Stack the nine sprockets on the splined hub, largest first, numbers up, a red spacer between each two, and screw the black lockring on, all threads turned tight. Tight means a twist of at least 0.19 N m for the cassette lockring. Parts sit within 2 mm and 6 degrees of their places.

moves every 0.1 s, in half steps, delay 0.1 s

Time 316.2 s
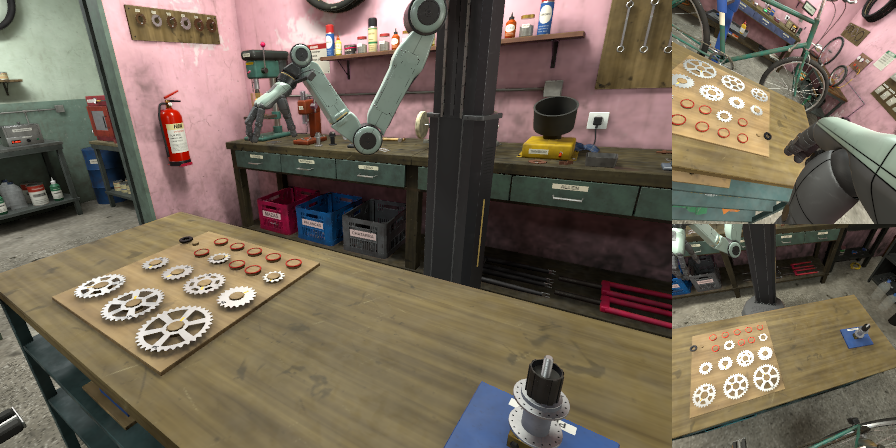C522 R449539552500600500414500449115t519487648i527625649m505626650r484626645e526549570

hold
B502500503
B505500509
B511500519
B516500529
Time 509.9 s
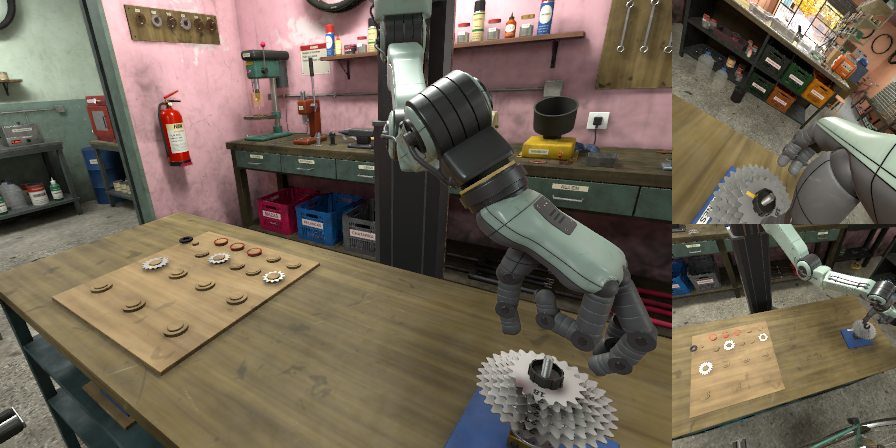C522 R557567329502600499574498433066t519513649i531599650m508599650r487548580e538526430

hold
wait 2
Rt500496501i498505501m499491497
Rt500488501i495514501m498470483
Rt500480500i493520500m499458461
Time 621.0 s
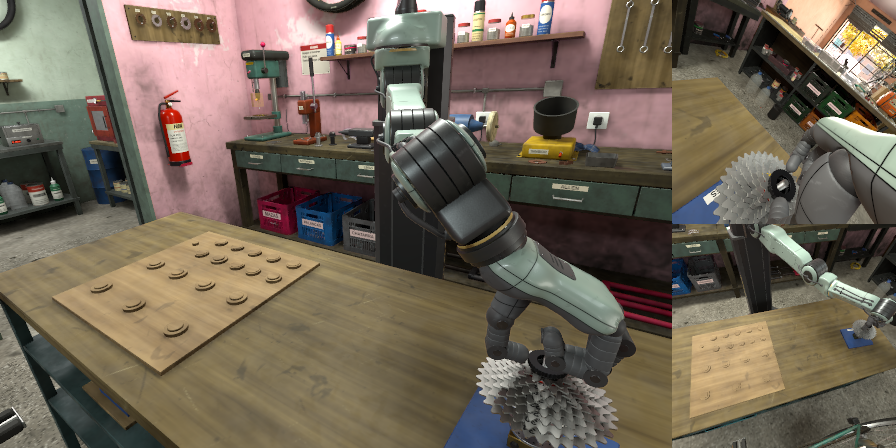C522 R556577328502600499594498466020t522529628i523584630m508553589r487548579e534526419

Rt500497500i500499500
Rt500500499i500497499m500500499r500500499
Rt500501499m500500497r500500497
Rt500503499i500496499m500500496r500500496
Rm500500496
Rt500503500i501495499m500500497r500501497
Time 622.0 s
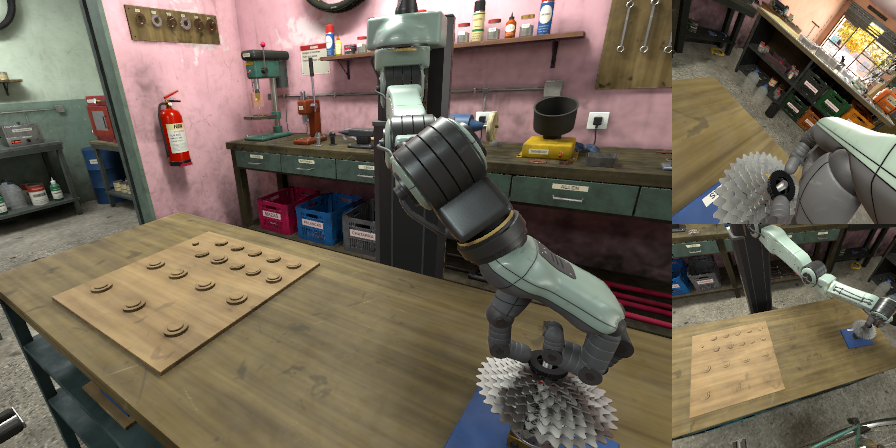C522 R556577328502600499592498461018t522530629i523582631m508553582r487549573e535531420

R498502501500538500500t502506498i501492498m500501497r500501498
R499502503500542500500
R499502503500550500500t501507497i501491497m500501497r500501497
R499502503500560500500
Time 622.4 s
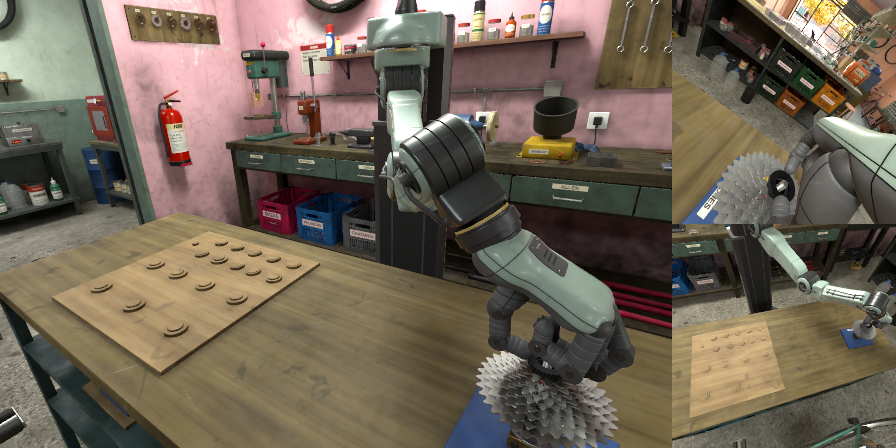C522 R556577328501600498580498440018t522530629i523582631m508553579r487551571e537547425

R499502503500566500500
R499502503500572500500
R499502503500574500500
R499502503500572500500
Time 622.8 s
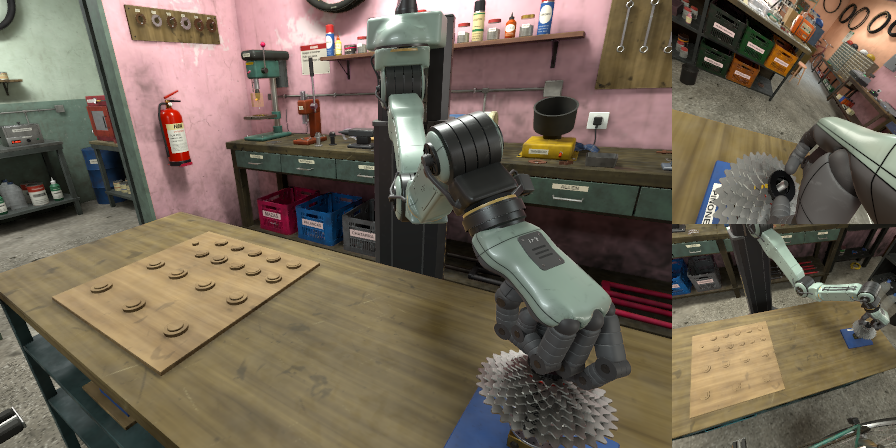C522 R556577329501600498538498408018t521530629i523581631m508554577r487551568e542560432

R499502503501572502500
R499502503501574502500
R499502503501574502500
R501502502501572502500
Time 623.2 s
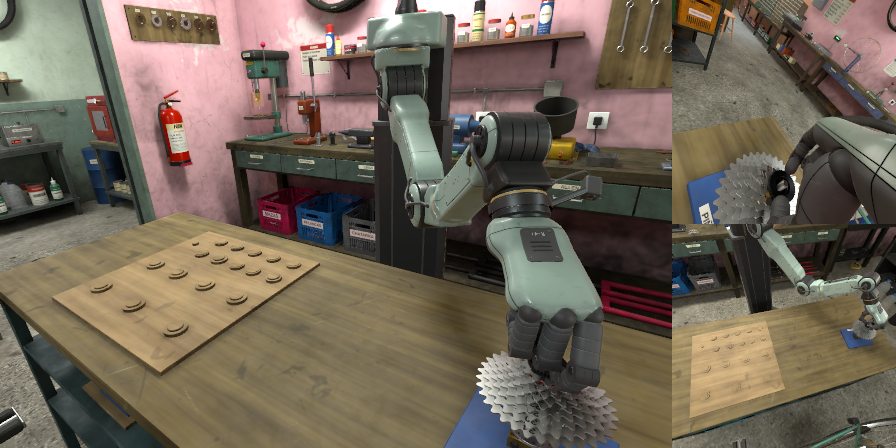C522 R555577329500600498483498401018t522530629i523581631m508554577r487551568e551564434

R501502502501572502500
R501502502500572500500
R501502502500572500500
R501502502501570502500
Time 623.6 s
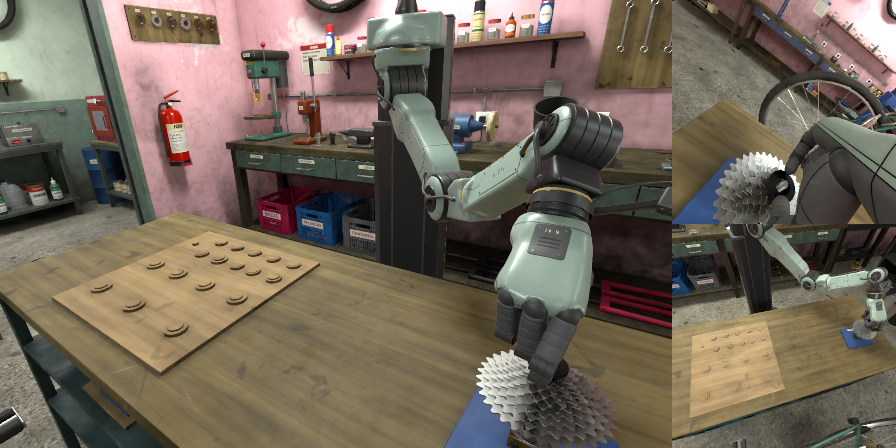C522 R556577330499600498439498421018t522530629i523581631m508554577r487551568e561559432

R503502501501562502500
R503502501501550502500
R502502499502544499500
R502502499502538499500
